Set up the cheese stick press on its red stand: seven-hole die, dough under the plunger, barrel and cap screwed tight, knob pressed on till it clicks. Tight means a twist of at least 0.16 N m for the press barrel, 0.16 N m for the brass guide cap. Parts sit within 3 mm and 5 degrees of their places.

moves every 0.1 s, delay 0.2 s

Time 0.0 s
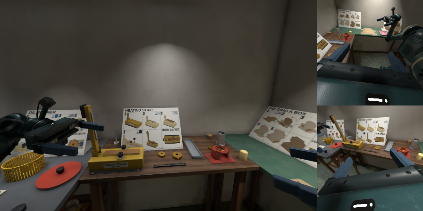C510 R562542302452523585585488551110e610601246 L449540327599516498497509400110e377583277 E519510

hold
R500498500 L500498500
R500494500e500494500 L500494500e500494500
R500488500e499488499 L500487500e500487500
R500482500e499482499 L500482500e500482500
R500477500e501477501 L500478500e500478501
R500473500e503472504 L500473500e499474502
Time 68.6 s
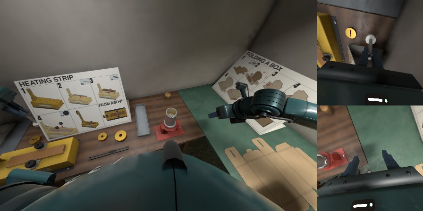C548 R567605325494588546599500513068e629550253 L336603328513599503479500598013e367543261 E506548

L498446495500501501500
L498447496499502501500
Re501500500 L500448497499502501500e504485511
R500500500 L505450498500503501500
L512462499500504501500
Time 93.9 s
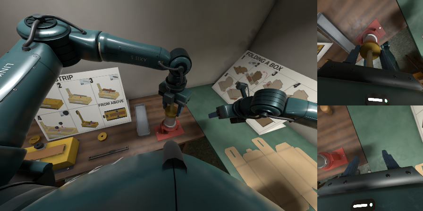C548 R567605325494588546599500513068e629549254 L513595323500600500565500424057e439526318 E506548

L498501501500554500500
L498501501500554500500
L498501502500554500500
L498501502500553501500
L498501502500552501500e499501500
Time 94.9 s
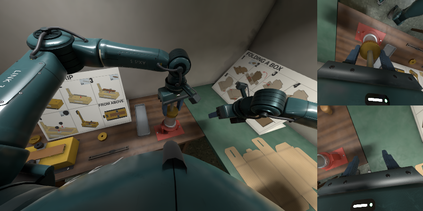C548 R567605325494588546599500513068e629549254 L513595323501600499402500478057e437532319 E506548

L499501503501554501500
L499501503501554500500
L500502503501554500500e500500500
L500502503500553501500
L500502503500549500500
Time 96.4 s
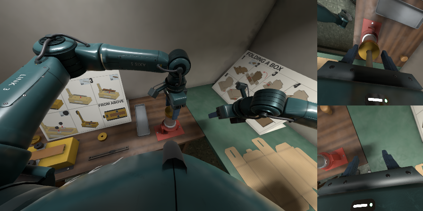C548 R567605325494588546599500513068e630549254 L513596323500600500472500596068e437535319 E506548

L500500500500457500500
L500500499500448500500
L500500500500446500500
L500500500500446499500e499493499
L500499500501447499500
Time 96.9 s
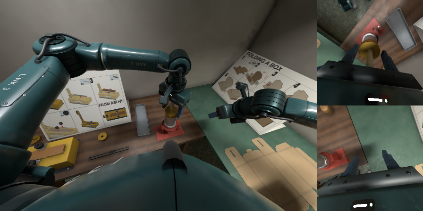C548 R567605325494588546599500513068e629549254 L513596323500600499414500550068e438534319 E506548

L500499500501447500500
L500500500500447500500
L500500500500447500500
L500499500500446500500
L500499500500446500500
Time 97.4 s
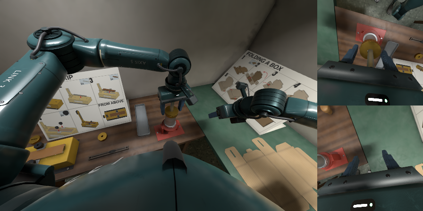C548 R567605325494588546599500513068e629549253 L513596323500600500411500453068e438531319 E506548

L500500500500446500500
L500500500500446500500
L500500500501447500500e500493499
L500500500501447500500
L500500500500447499500
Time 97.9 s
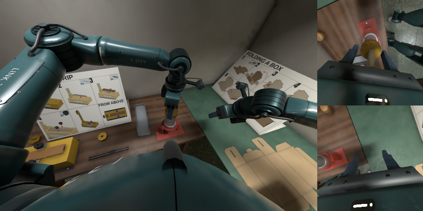C548 R567605325494588546599500513068e630549253 L513596323500600500495500400068e438529318 E506548

L500500500500446499500
L500499500500446500500e502491498
L500499500500446500500
L500500500500447500500
L500500500500446500500
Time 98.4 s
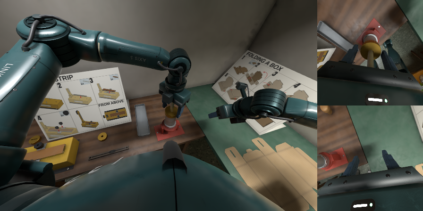C548 R567605325494588546599500513068e629549254 L513595323500600500583500444068e438525318 E506548

L500500500500446500500
L500499500500446500500
L500499500500446500500
L500500500500447500500e504488497
L500500500500447500500
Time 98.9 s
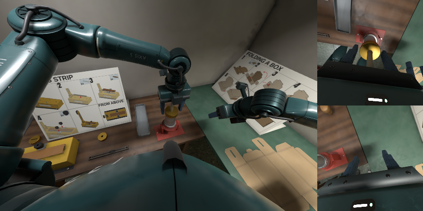C548 R567605325494588546599500513068e630549253 L513595323500600500591500542068e439521317 E506548

L500499500500446501500
L500500500500450500500
L500500500500469500500
L500500500500489500500
hold
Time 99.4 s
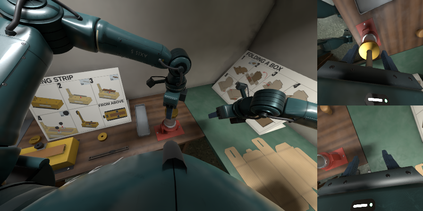C548 R567605325494588546599500513068e629549253 L513595323500600500526500596068e441516315 E506548

hold
L500500500500500500460
L500500500500500500460
L500500500500500500460
L500500502501500500460
L500500502500500500490
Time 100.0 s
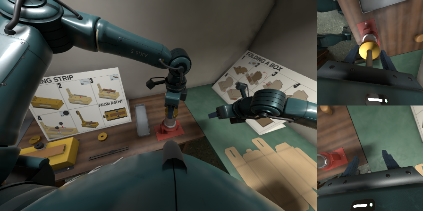C548 R567605325494588546599500513068e630549254 L513596323500600499525501597058e441516315 E506548

L500500502500500500490
L500500502501512500490
L500500502501534500500
L500500502500549500500
L500500502500554500500
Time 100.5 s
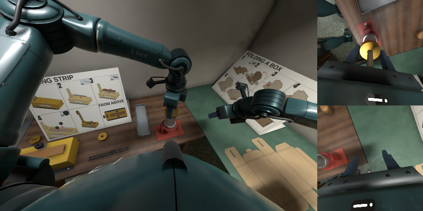C548 R567605325494588546599500513068e629549254 L513596323500600499547501588058e441518316 E506548

L500500501500554500500
L500500501500554500500
L500500501500554500500
L500500501500553500500
L499500501500553500500
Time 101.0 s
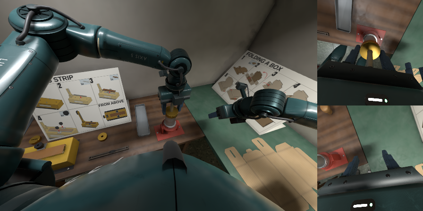C548 R567605325494588546599500513068e629549254 L513596323500600500600500505058e439523317 E506548

L499500501500554500500e498505501
L499501501500554500500
L499501501500554500500
L499501501500554500500
L499501501500553501500
